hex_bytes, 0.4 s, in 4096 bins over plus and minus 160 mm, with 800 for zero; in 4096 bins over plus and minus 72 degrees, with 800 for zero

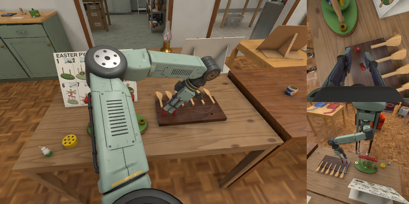R 81 482 476, -49 87 9, 16 -1 99, 34. Base. Camera 591, 0 69 72, 100 0 0

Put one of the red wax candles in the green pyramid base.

7FE804A15800800800C4D800800800
